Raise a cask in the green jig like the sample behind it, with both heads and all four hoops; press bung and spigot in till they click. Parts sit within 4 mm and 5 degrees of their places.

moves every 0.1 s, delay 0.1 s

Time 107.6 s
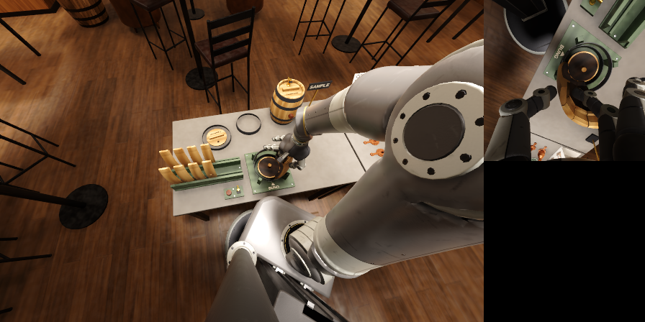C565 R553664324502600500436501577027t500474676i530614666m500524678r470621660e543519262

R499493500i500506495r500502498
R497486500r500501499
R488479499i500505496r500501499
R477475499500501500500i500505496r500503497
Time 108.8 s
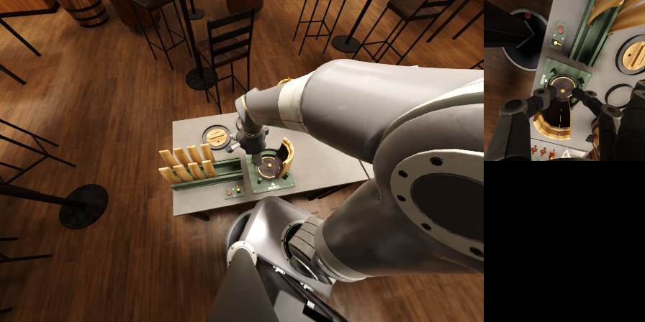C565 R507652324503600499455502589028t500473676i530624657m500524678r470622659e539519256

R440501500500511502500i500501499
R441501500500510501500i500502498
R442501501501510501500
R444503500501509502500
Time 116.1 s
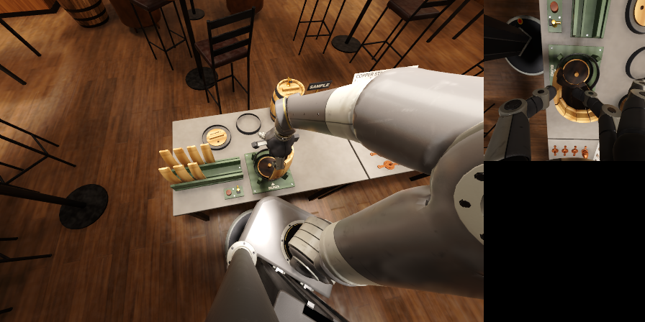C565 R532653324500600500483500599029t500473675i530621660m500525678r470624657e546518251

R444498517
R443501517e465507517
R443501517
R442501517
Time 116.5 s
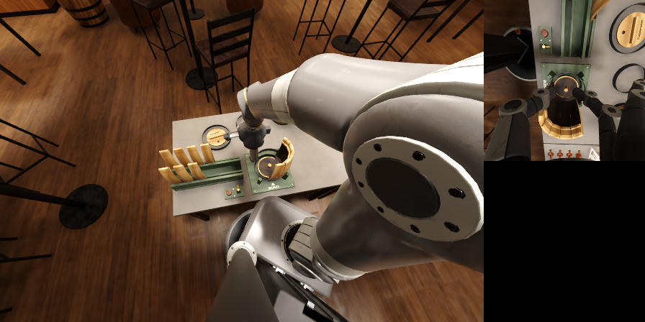C565 R507652331501600499483501599029t500473675i530622659m500525678r470624657e534520258

R443501517
R444501517501499501500
R443501516
R444501516e466517513
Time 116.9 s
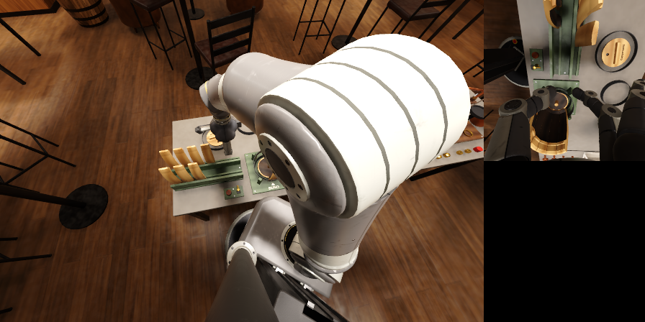C565 R481652338501600500482500598029t500473675i530622659m500525678r470624657e519525265

R447503517e466519513
R456508514e472519513
R467513510e478518512
R481517506e484514509
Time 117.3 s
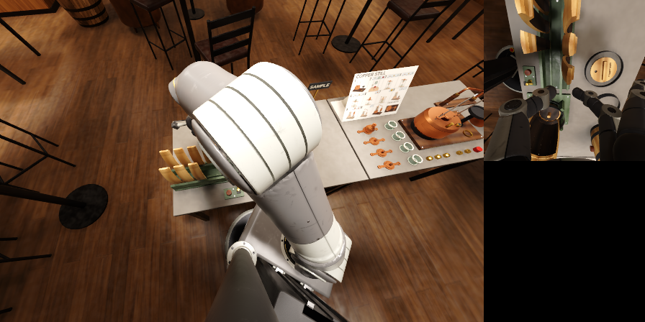C565 R460655344501600500482501598029t500473675i530622659m500525678r470624657e504534271

R492520503t500503500i500502498m500497500
R498519501t500504500m500496500
R501515501m500496500
R501509500t500504500i500503497m500496500
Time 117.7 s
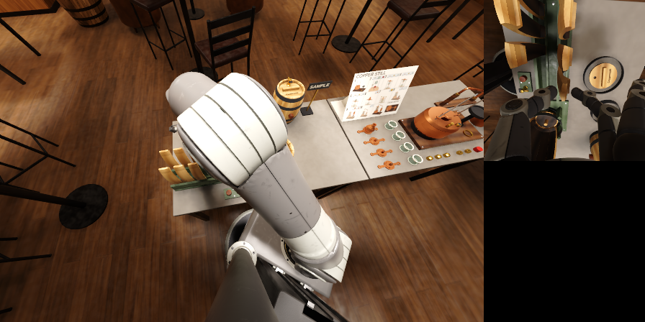C565 R456663346501600500482500598024t500475675i530621660m500522678r470624657e498539275

R500505500t500504500m500496500
Rt500504500m500496500
R501501500t500504500m500496500
R501500500t500504500m500496500
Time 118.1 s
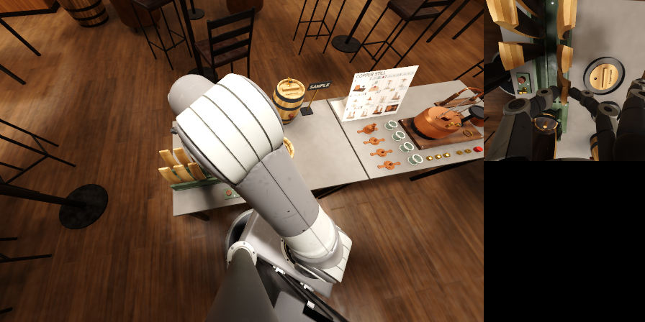C565 R456665346500600500482500598015t500480675i530621660m500518678r470624657e497540276

Rt500504500m500496500
Rt500502499m500496498r500500501
Rt500507497i500500499m500487494r500495504
Rt500512494i500497503m500479490r500493506
Rt500514494i500494505m500479490r500490509
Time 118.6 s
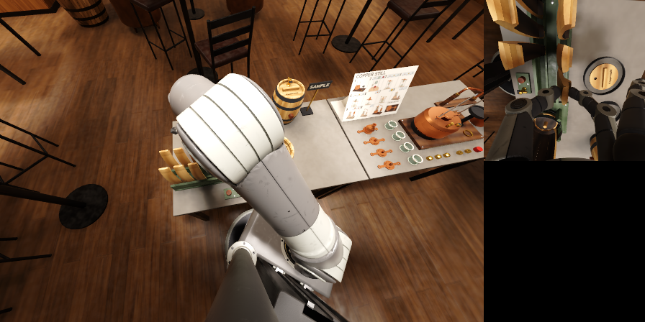C565 R456665346500600500482500598011t500481675i530620661m500516677r470624657e498540276

R500499500i500493505m500479491r500493505
R500494500i500493505r500495504
R500488500i500494504r500494504
R501476500i500494504r500493504
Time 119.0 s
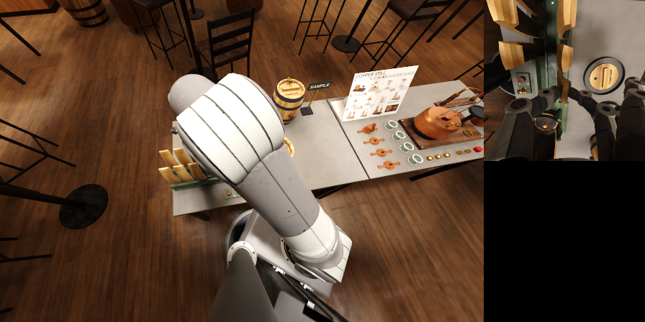C565 R456665346500600500482500598009t500482675i530612668m500515677r470612667e498540276

R502465500500499500500
R508459500500495500500i500495503r500495503
R516460501499489500500r500494503
R529469504499478500500
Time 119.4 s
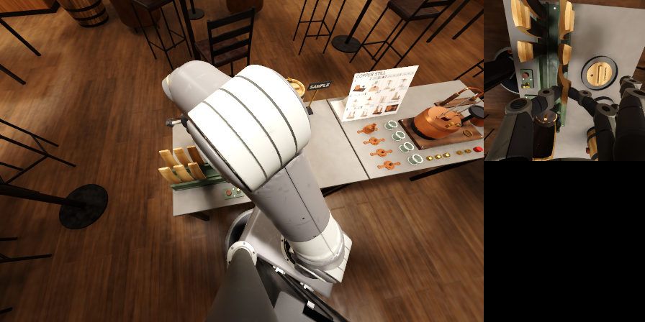C565 R457651346500600501479499598009t500482675i530606671m500515677r470605672e504534272

R540480507499468500500i500497501
R546491507500462500500i500497501r500496502
R548498507500459499500i500497502r500496502e524491500
R548500507500459499500i500495502e521493500
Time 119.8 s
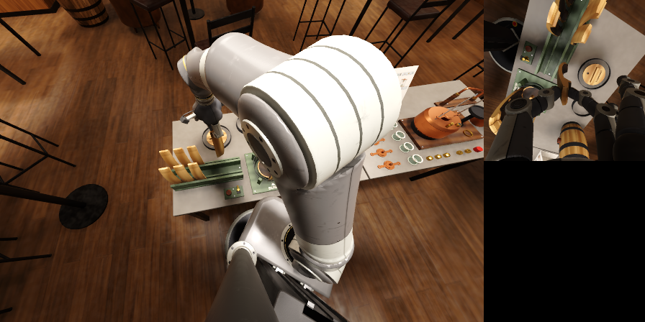C565 R473641348499600500439499579009t500482675i530602673m500515677r470599675e517528271

R546500507499459499500
R547500507500459499500i500498501r500498500
R546500507500461500500i500497501
R545499506500461499500
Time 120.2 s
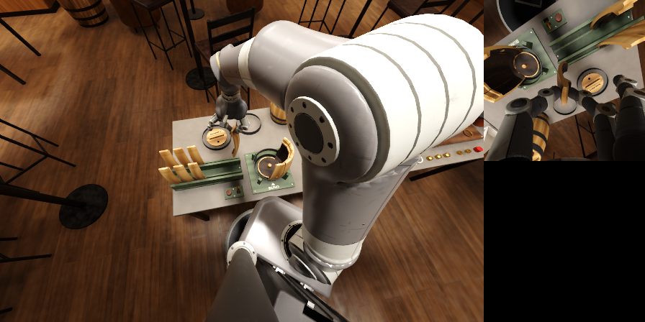C565 R494642352500600500404500527009t500482675i530597675m500515677r470595676e527525271

R544500506500461499500
R544500507500461500500
R545500507500461499500
R544500507500462499500
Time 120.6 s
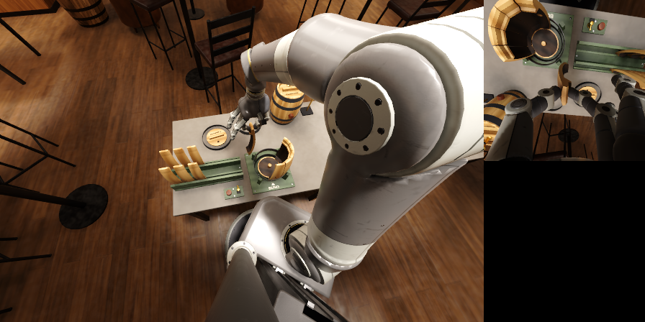C565 R514642355499600500405499468009t500482675i530594676m500515677r470594676e535523272

R543500506500463499500
R542500506500463500500e510499502
R542499506500463500500
R531500504500473499500
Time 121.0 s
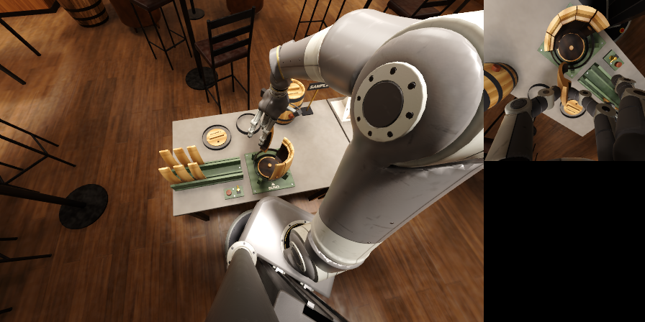C565 R533642358500600500438500421009t500482675i530594676m500515677r470594676e541523273

R516500502500486499500e511500502
R507500501500493499500e514500502
R506499501500495500500e517500501
R505499501500496500500e516500501
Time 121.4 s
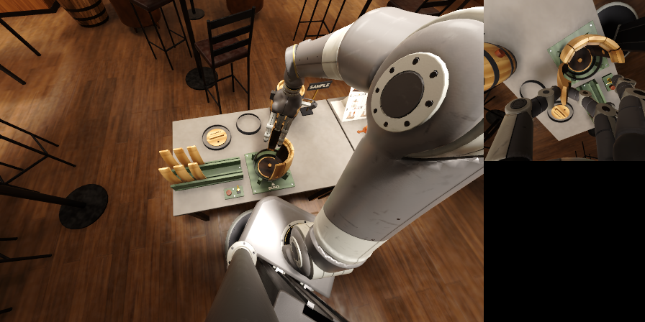C565 R543642359500600500463500407009t500482675i530594676m500515677r470594676e547523274

R503499501e510500500
hold
hold
hold
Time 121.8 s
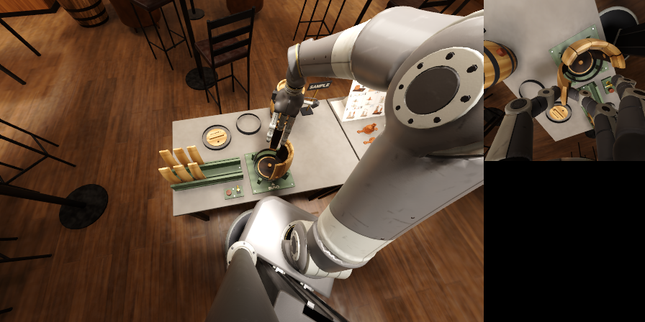C565 R544642359500600500466500406009t500482675i530594676m500515677r470594676e551523274

R503502499500500501500
R506505498
R509513497500500501500
R509521496e508503506
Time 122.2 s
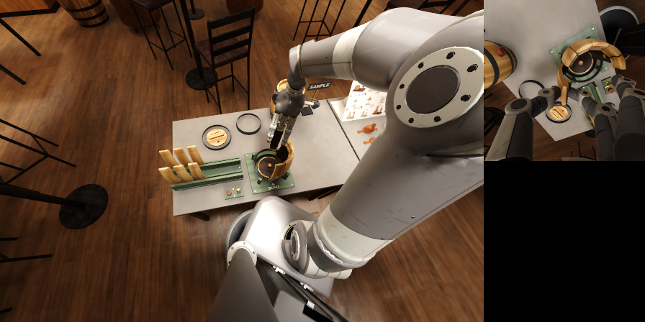C565 R545643359500600500467500406009t500482675i530594676m500515677r470594676e551523274

R506527496e508504510
R503529497e504505513
R499528497
R499525498
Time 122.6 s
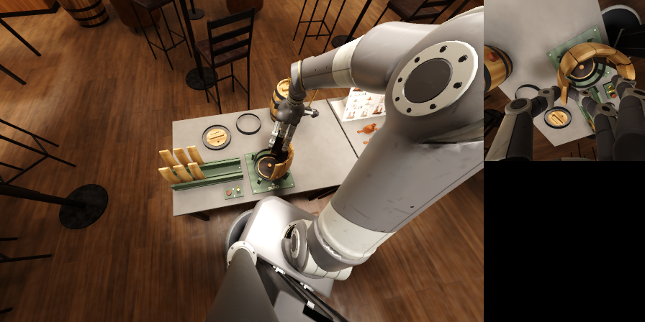C565 R548654357499600500466499406009t500482675i530594676m500515677r470594676e554525279

R500520498
R500514499501500501500
R499509499
R500504499t500510496m500485494
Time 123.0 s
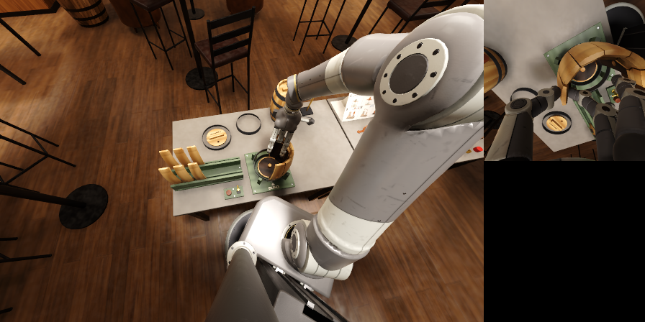C565 R547664357499600500467499406009t500482675i530594676m500515677r470594676e555528284

R500501500t500504499m500495498
R500501500t500499500m500501500
Rt500498500m500502500
Rt500496500m500503500
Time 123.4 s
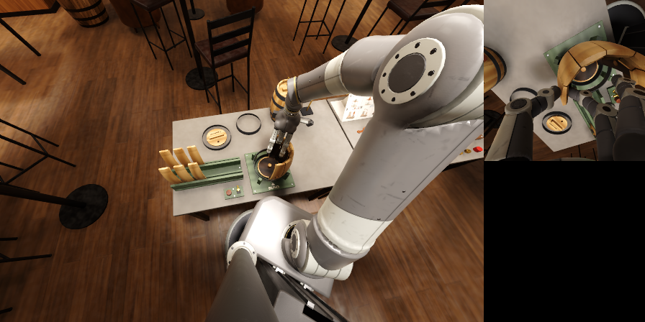C565 R547665357498600500466500406012t500481675i530594676m500516677r470594676e555528285

Rt500495500m500503500
Rt500492500i500515492m500507500r500514493
Rt500495500i500520489r500520489
Ri500522487r500517490
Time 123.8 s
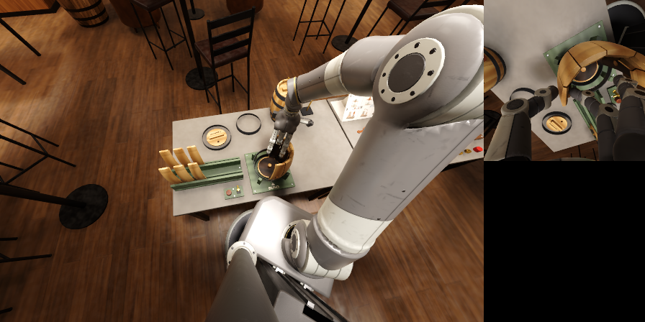C565 R547665357498600500466500406023t500475675i530601673m500521677r470601673e555528285

Rt500499501i500517488m500502501r500515490
Ri500511491r500511492
R500498500r500509493
R499492500t500499500i500504497r500506495
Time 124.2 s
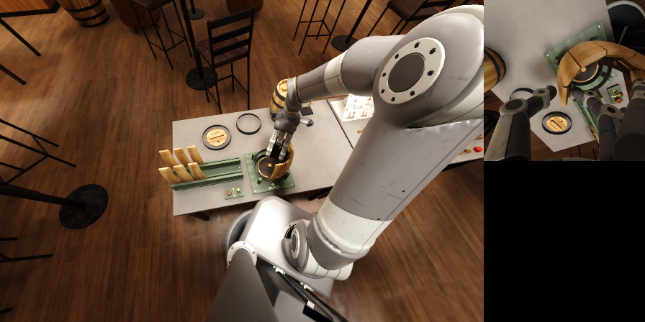C565 R547665357498600500466500406028t500473676i530622660m500525678r470620661e555528285

R497485499500501500500
R489478495500503500500
R478475492500507500500
R464478487499516499500
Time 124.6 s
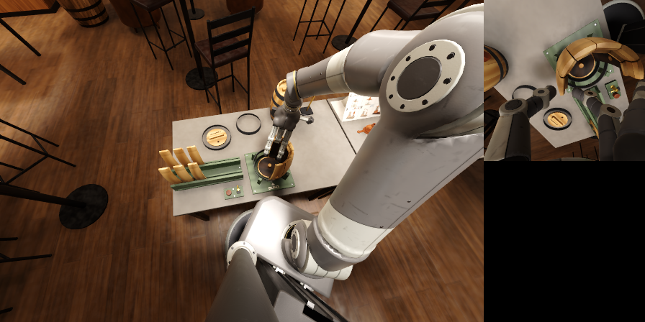C565 R544657355498600501463500407029t500473676i530625657m500525678r470625657e554526280

R454485484499525500500
R452493484500531500500
R455498484499533500500
R456500484499534500500
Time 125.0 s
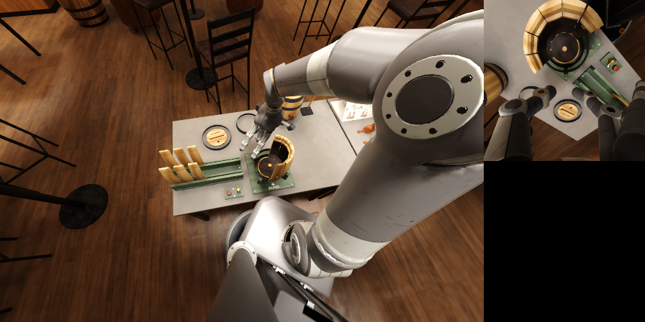C565 R524652349499600501430500429029t500473676i530625657m500525678r470625657e547523273

R456501484500535501500
R455501484500535501500
R455500484499535501500
R456501485499535500500
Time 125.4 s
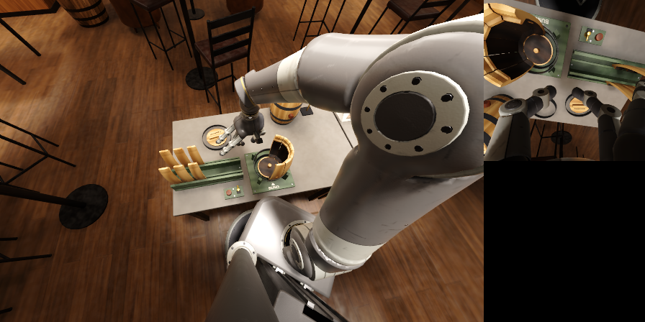C565 R505652342500600501403500474029t500473676i530625657m500525678r470625657e541522272

R456501485500535500500
R455500484500536501500
R454500484500536501500e479503498
R454501484500536501500
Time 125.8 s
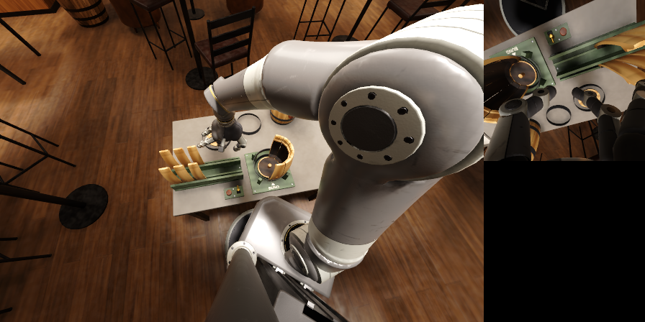C565 R485652335500600500404500529029t500473676i530625657m500525678r470625657e534523272

R453501483500536501500
R454500483500537500500
R453500483500537500500
R452502483500537501500
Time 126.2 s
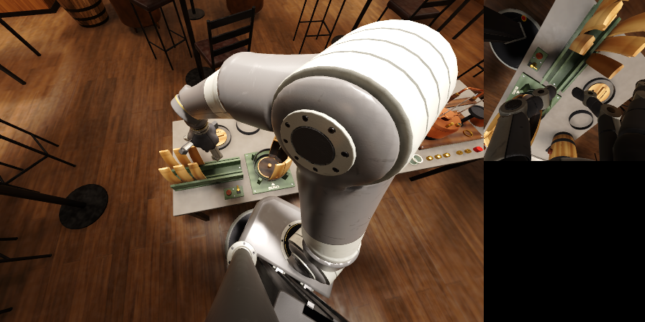C565 R464653327501600500434500576029t500473676i530625657m500525678r470625657e523526271

R457506485500534501500
R464511488500528501500
R477517492500519501500
R488521495500510501500t500503500m500496500
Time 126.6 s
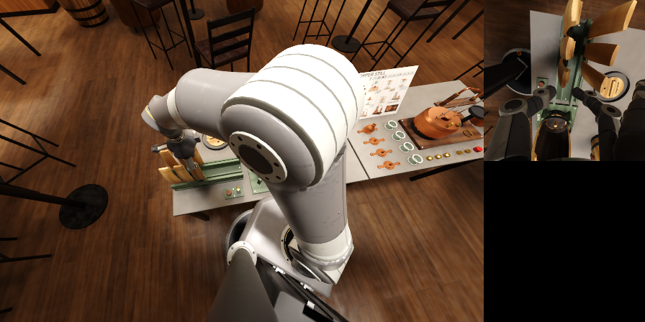C565 R446656321501600500476500597029t500473676i530625657m500525678r470625657e512530272

R497519499t500505500m500494500
R500516500t500505500
R501511500t500505500m500494500
R500506500t500505500m500494500
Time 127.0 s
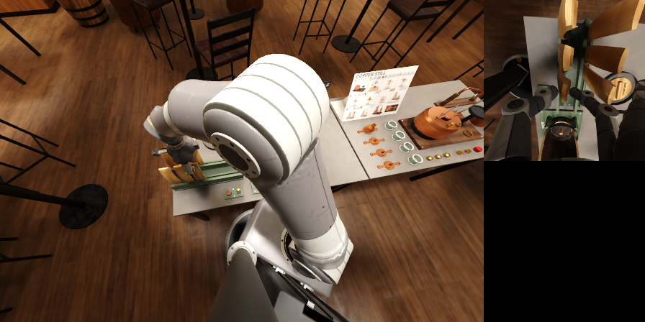C565 R444665320500600500482500598019t500477676i530625657m500519678r470625657e507534274

Rt500505500m500494500
Rt500505500m500494500
R501500500t500502499m500496498
Rt500507497i500497503m500487494r500495504
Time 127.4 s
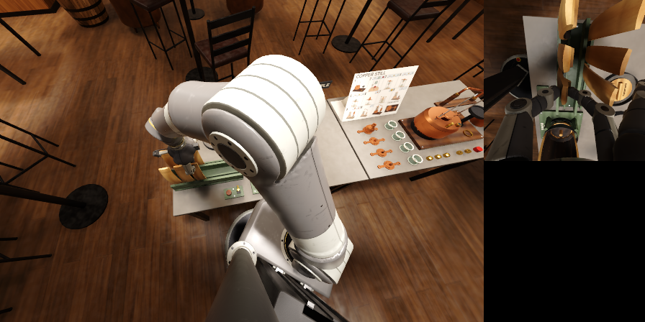C565 R444665321500600500481500598012t500480676i530625657m500515679r470625657e506534275

Rt500513494i500493506m500479489r500493506
Rt500515494i500493506m500477489r500493506
R500497499t500515494i500492506m500477489r500492506
R500491500i500492506r500492506
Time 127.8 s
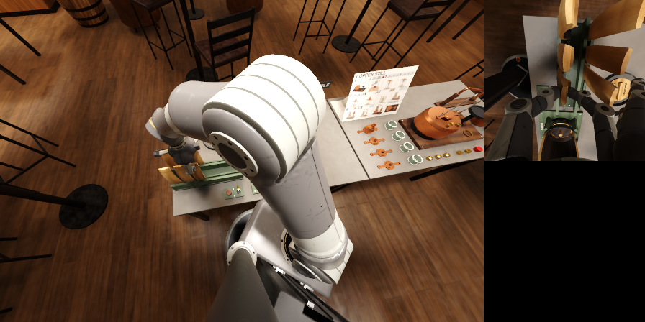C565 R445666320500600500481500598009t500481675i530618662m500514678r470618662e506534275

R500481500i500492506r500492506
R501469500500501500500i500492505r500492505
R505461500i500492505r500492505
R513459500500502499500i500494504r500492505
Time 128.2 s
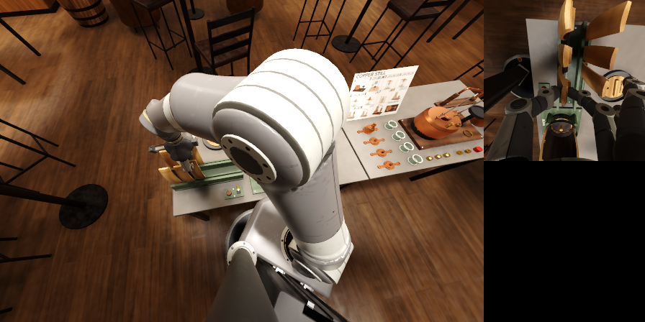C565 R445655321500600500482500598009t500481675i530608670m500514678r470608670e510531272

R525465500500504499500i500493504r500492504
R539476500500507500500
R551486500500509500500i500497501r500496502
R559495500499510499500i500497501r500495502
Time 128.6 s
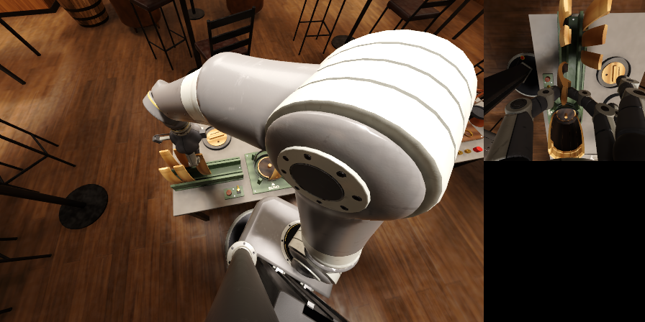C565 R458642321500600501490499599009t500481675i530601674m500514678r470599674e521524265

R562499500499511499500
R563501501500511499500i500496502
R563500500500511499500i500496502
R563500500500511499500
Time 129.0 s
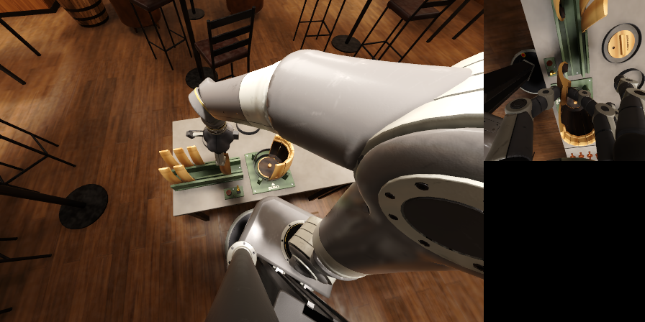C565 R486642321500600500506500600009t500481675i530598675m500514678r470595676e535519256

R563500501500511499500
R563500501499511499500
R560500500499511499500
R554500500500510499500
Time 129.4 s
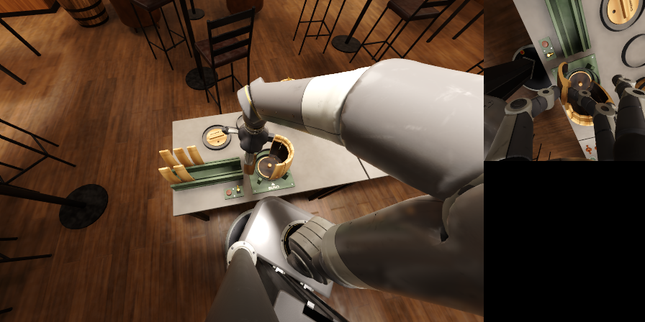C565 R513642321500600500523500597009t500481675i530595676m500514678r470595676e546517248

R542500501500508499500
R528500501500505499500
R515500501500502499500
R506500501
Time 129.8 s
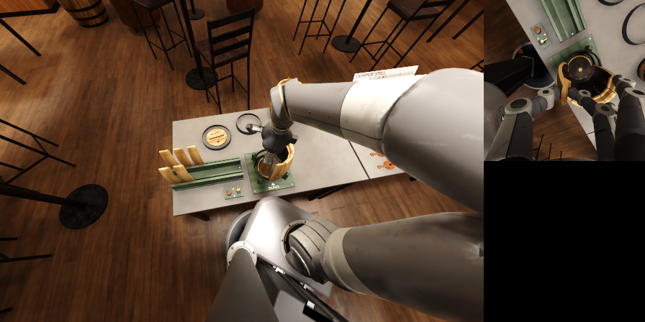C565 R529642321500600500533500594009t500481675i530595676m500514678r470595676e551517242

hold
hold
hold
R502502498
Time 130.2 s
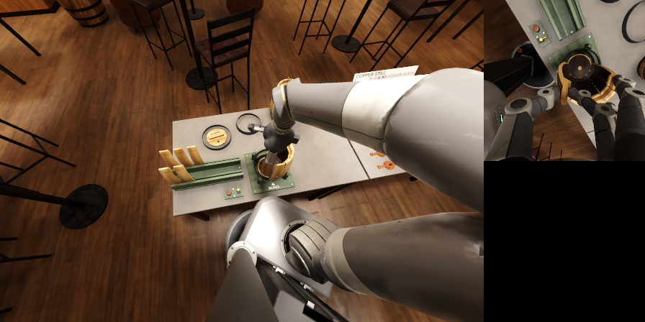C565 R530642321500600500534500594009t500481675i530595676m500514678r470595676e551517242

R505505497
R507513497
R508521497
R506526499499500499500
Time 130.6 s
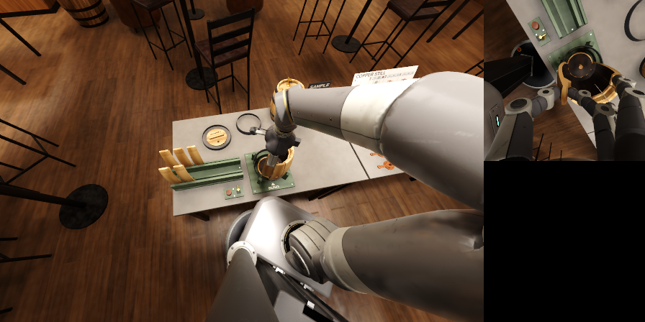C565 R532646320500600500533500594009t500481675i530595676m500514678r470595676e551517243

R503528501
R501527502
R501525502
R501519501
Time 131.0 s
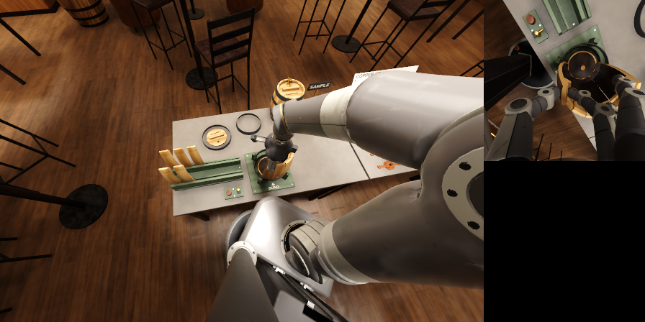C565 R534659320501600499534501594009t500481675i530595676m500514678r470595676e546518253

R500514501
R500508500
R500504499t500511496m500483493
R500502500t500504499m500494498
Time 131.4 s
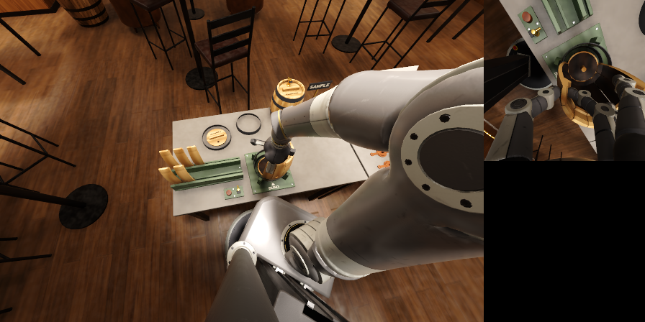C565 R534664321501600499533501594009t500481675i530595676m500514678r470595676e543519259

R500501500t500499500m500501500
Rt500498500m500502500
Rt500497500m500503500
Rt500496500m500504500
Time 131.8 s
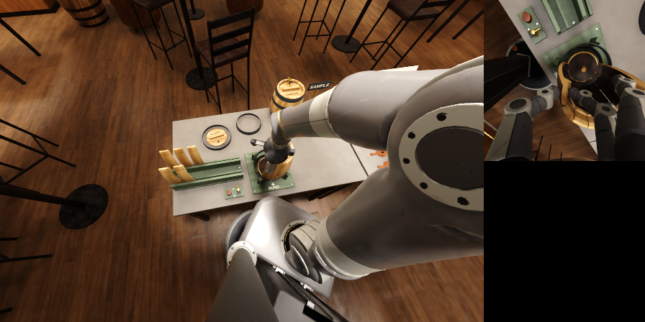C565 R534665321501600499533500594013t500480676i530595676m500516678r470595676e543519260

Rt500491500i500514492m500509500r500514493
Rt500494500i500518489r500520489
Rt500497500i500519488m500505500r500522486
Ri500517488r500515489
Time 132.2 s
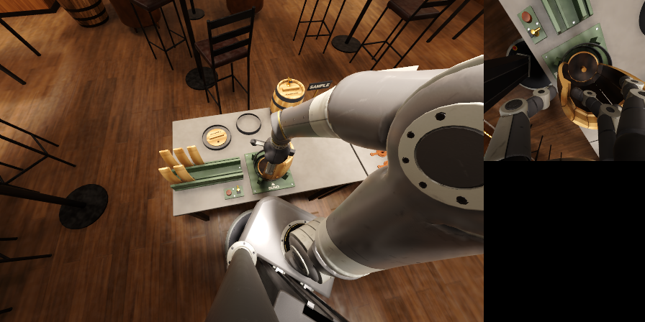C565 R534665321501600499533500594028t500473676i530608669m500524678r470610669e543519260

Ri500513491r500511491
R500498500
R499492500i500504497r500504496
R497485501
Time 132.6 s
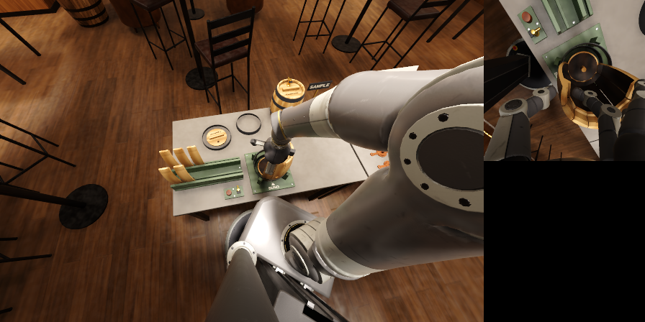C565 R534664321501600499533501594028t500473676i530624658m500525678r470623658e543519259

R488478503r500502499
R477475506500499500500
R462479509500496500500
R451486511500493500500
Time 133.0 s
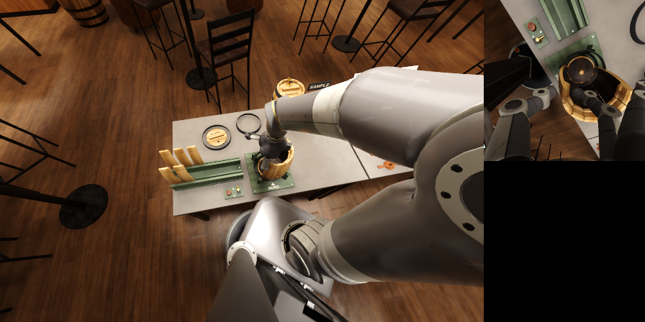C565 R526654323501600500532500595028t500473676i530625657m500525678r470626656e545518254

R444494513500491500500e479504515
R441499514500490501500e473506520
R439501514500490501500e471508522
R440501514500490501500e472510521
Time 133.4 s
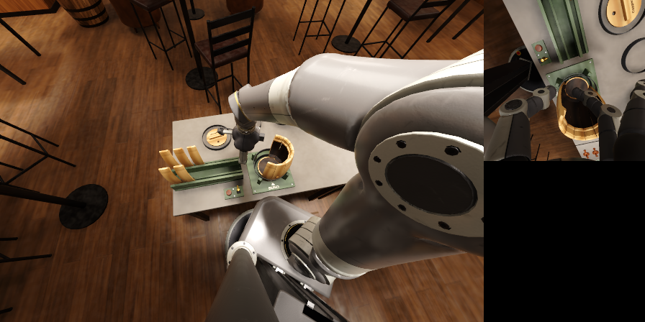C565 R501652328501600500519500598028t500473676i530624657m500525678r470625657e537520259

R441501514500490501500
R441501514500490501500
R440501515501489501500
R440501514501489501500
